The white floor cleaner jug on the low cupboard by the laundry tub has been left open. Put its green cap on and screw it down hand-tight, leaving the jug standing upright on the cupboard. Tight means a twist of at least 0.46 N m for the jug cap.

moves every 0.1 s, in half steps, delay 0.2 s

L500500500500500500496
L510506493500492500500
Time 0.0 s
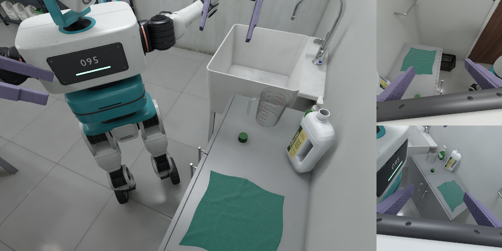C551 R417577338580558518540472413128e322599313 L520581395471560425404481522128e513597487

L529516482501478498491
L549526469502464497500
L561534459505454496494
L568540456505450496500
L573540457504448495494
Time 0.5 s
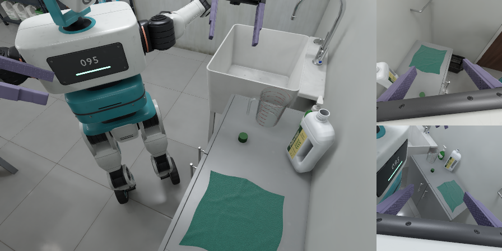C551 R417577338580558518540472413128e322599313 L528585390487561422402483502113e511597489

L571538459505446494500
L570538460505446494494e496444499
L570538460504446495500e510434487
L569538462504446495494e525426474
L568538464504448495500
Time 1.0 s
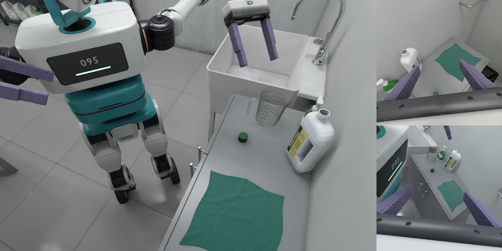C551 R417577338580558518540472413128e322599312 L547596378528565429412488454101e507586491

L566538462504448495494
L567538461504446495500
L567536461502446494495
L561532466502452494500
L552528472502458494500
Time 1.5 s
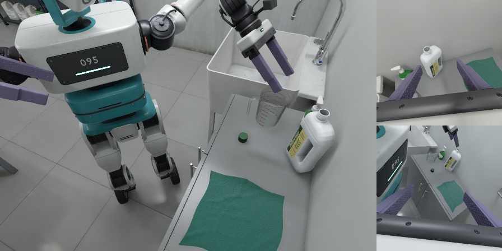C551 R417577338580558518540472413128e322599313 L566607368560566455445494417084e521568476

L545524474502462494494e582600392
L540522480501468496500
L536522489501472498500e538656393
L529520492501474498500e517626402
L524518485502476497500e507564422
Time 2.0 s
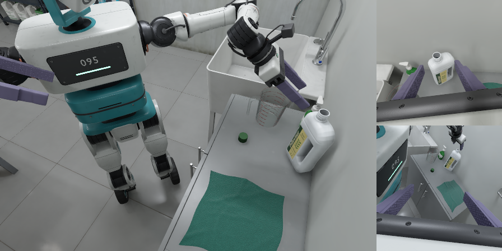C551 R417577338580558518540472413128e322599313 L579614361574565482478497402078e544588446

L525518484504476495497e505514441
L526516482502476497500e505490451
L524514485502478497500e505480464
L514508495e503480482
Le501494498
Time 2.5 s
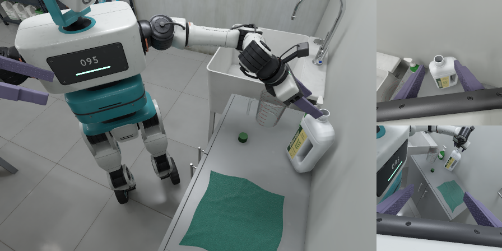C551 R417577338580558518540472413128e322599313 L586619357577564501502500400075e547604426

hold
hold
L526520502
L552540504
L556546505
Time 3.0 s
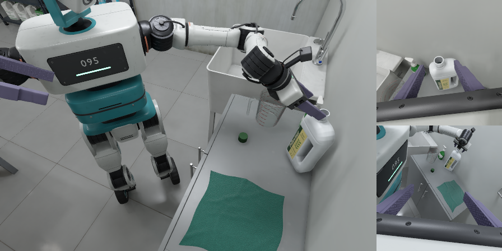C551 R417577338580558518540472413128e322599312 L588620357578563504505500400075e548602424

L546538502
L532524501
L519516502
L509508502
hold
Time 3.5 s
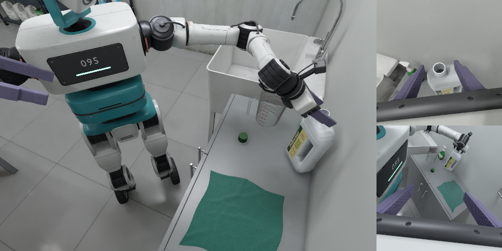C551 R417577338580558518540472413128e322599312 L600630358577563504505500400075e548602429

hold
L500500500500500500460
L500500500500500500460
L500500500500500500460
hold
L500500500500500500460
L500500500500500500461
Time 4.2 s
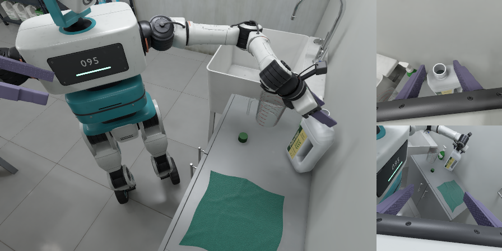C551 R417577338580558518540472413128e322599312 L601631358578563504505500400060e547602430

hold
hold
hold
hold
L500496500
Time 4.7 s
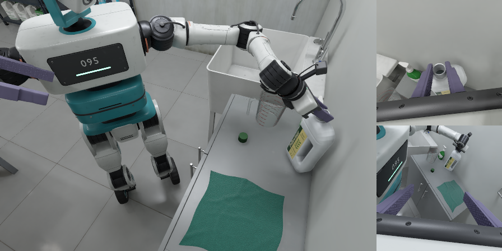C551 R417577338580558518540472413128e322599312 L601631358578563504505500400031e547602429

L496480499
L485462496
L458452489
L429454481495502496500
L430470480497512498500
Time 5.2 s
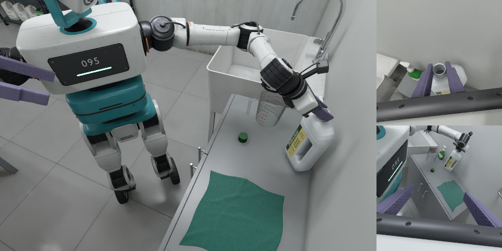C551 R418577338580558518540472413128e322599312 L600628358577564505505502400031e548602428

L445484480498524499500
L455492486500532497500
L458494486500536497500
L458492486500538497500
L458492483498538499500
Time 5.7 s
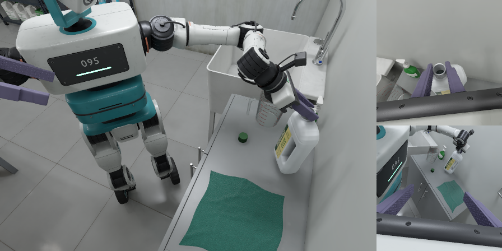C551 R417577338580558519540472413128e322599312 L584623352576564491488500401031e548601429

L458492486500536500500
R502504501 L458492486501536498500
R516520502502504501500 L457492484500536497500
R532538504504508501497 L455494486498536499500
R548556506504512501500 L454494488500538500500
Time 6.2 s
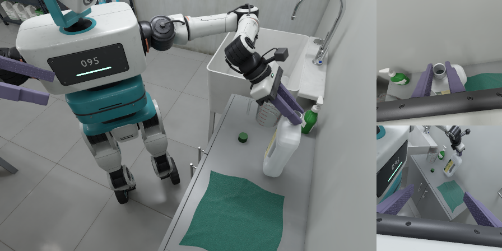C551 R418577338580558518540472413128e322600312 L573623348568564465454500411031e545592444

R558570506504516501496 L454492488500538497500
R564574506507516500500 L455492486500536497500
R564574506507516500500 L454494488498536499500
R564574506506518502500 L454494488500538500500
R564574508506518502496 L454490488498538499500
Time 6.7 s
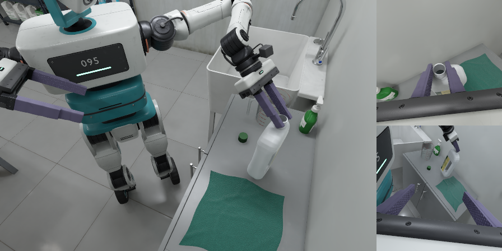C551 R432593339580558512530477407124e326605311 L561623344552563443426500433031e540582456

R564576508506516502500 L454492490498536499500
R564576506507516500500 L453494489498536499500
R564576506507516500500 L453494489500538500500
R564576506506516502497 L453494489498538499500
R565576504506518502500 L454492490497536498500
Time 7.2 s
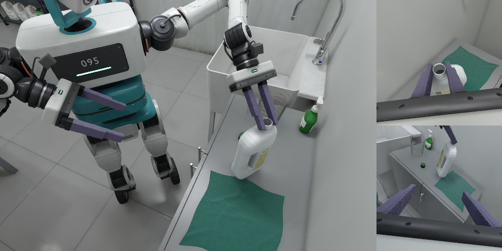C551 R450614341580559504516484403120e339614309 L548623341528564428407500463031e534577464

R565576504504518501500 L453492492498536499500
R564576506506518502500 L452492491497538500500
R564576506506518502497 L452494491497538500500
R564576506506516502500 L455494493498536499500
R565576504506516502500 L455496496498536499500
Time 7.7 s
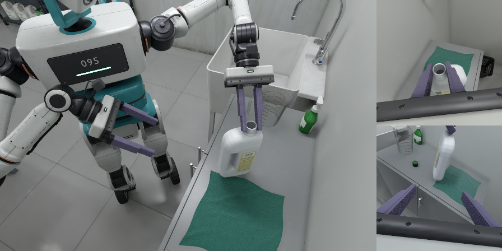C551 R468635343579561495501490400117e356628312 L535623338501564423400499499031e534577465

R565576504506516502500 L458500496497534500500
R564576506506518502497 L465506496497530500500
R564578506506518502500 L477520500498518499500
R561574506506516502500 L489526502
R549560505504512501500 L495524504
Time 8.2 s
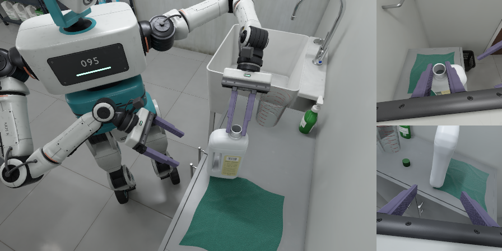C551 R486656344576563487486496401111e372640321 L524624336476564427405500531031e537582461

R534544501503510500500e525510524 L498516503
R517524501e513500510 L499506502
R504506501
hold
hold
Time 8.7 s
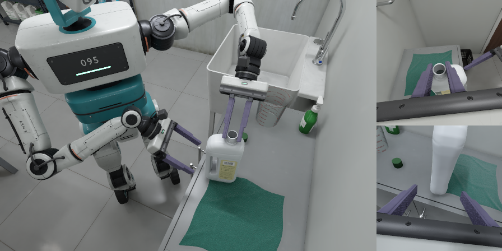C551 R498670346574564481476500403111e381645329 L523630336474563427406500533031e538582460

hold
hold
hold
L498504499500502500540
L498504499500502500540
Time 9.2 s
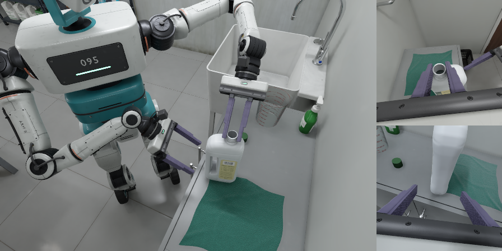C551 R497670346574564481476500403111e380645329 L523630336474563427406500533031e538582460

L500504500502500501540
L500504500500500500531
L500500500500500500500
hold
L503492510
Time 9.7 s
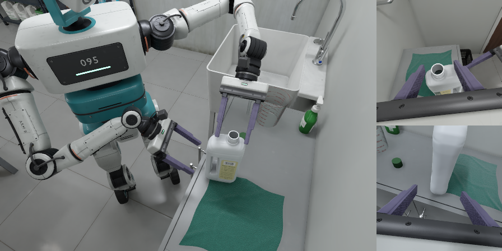C551 R497670346574564481476500403111e380645329 L523631336474563427406500534075e538582460

L508476526
L517468543503496500500
L525476557509490502500e466482545
R516500495 L531504559516480505500e466478542
R547498488 L533542553526466509500e475468519
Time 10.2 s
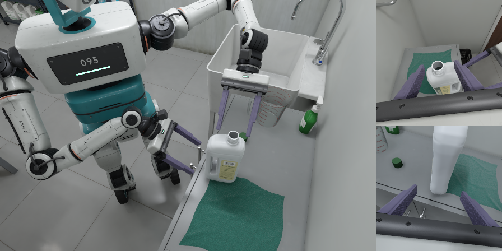C551 R497670346574564481476500403111e380645329 L525627341475564427405500532075e534579465

R565498484 L533568545533460510500e489464502
R571498483 L534576544536458509500
R565498484 L532578547536456509500
R555498487e542476507 L531576549534456508500
R541498489e534472498 L532576547534458508500
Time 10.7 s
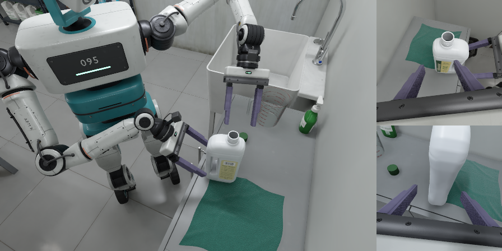C551 R510670342574564481476500403111e390642331 L534638355490579440401488501075e529571469

R529498492e524474495 L529576547536458509500
R516498495500500500460e514482495 L529574547536456509500
R506500499500500500460 L530572550534456508500
R502500501501500498460 L528574549534456508500
L527572551534456508500
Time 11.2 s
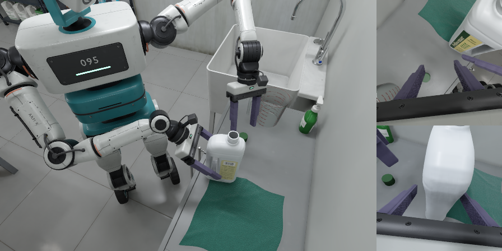C551 R520670340574564481475500403111e399635331 L542659369502595468411487457075e534568460

R500500500500500500500 L523564545530462507500
R500500500500500500460 L517548533524470505500
R500500500500500500460 L510530520515482504500
R500500500500500500490 L504512508506492502500
R500500500500500500490
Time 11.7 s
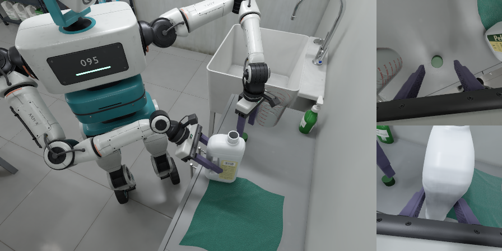C551 R520670340574564481475500403061e399635331 L549677381501600497434498425075e542579451

R500500500500500500490
hold
hold
hold
hold
